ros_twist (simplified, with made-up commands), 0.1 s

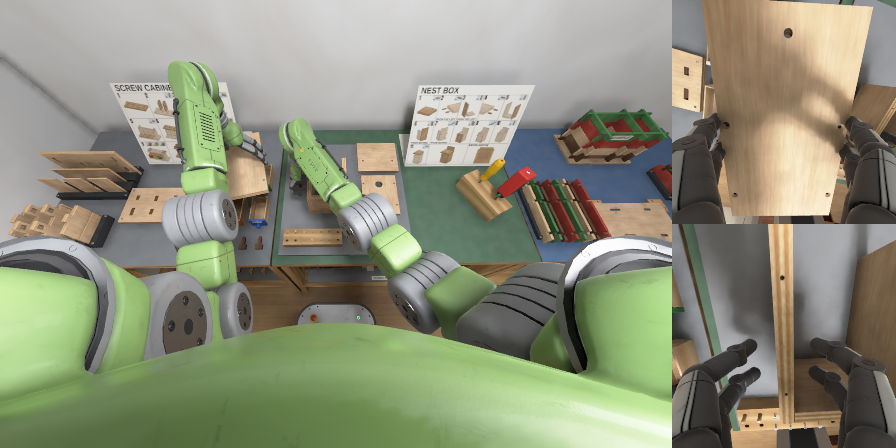R 556 96 96, 2 -3 -100, 1 -100 3, 58, tips 19 -37 147, 18 37 146, -18 37 146, -18 -37 146. L 570 303 224, 0 -1 -100, 27 -96 1, 126, tips 19 75 146, 18 -74 146, -18 -75 145, -18 74 146. Base. Head 0 65. Camera 96 2 786, 42 0 -91, 0 -100 0

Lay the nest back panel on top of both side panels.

right_twist: {linear: {x: 0.000, y: 0.000, z: 0.000}, angular: {x: 0.00, y: 0.00, z: 0.00}}
right_gripper: {position: 0.060}
right_thumb: {thumb_x: 0.000, thumb_y: 0.000, thumb_z: 0.000}
right_index: {index_x: 0.000, index_y: 0.000, index_z: 0.000}
right_middle: {middle_x: 0.000, middle_y: 0.000, middle_z: 0.000}
right_ring: {ring_x: 0.000, ring_y: 0.000, ring_z: 0.000}
left_twist: {linear: {x: 0.000, y: 0.000, z: 0.000}, angular: {x: 0.00, y: 0.00, z: 0.00}}
left_gripper: {position: 0.118}
left_thumb: {thumb_x: 0.000, thumb_y: 0.000, thumb_z: 0.000}
left_index: {index_x: 0.000, index_y: 0.000, index_z: 0.000}
left_middle: {middle_x: 0.000, middle_y: 0.000, middle_z: 0.000}
left_ring: {ring_x: 0.000, ring_y: 0.010, ring_z: 0.010}
cmd_vel: {linear: {x: 0.000, y: 0.000}, angular: {z: 0.00}}
head: {pan: 0.00, tilt: 0.00}
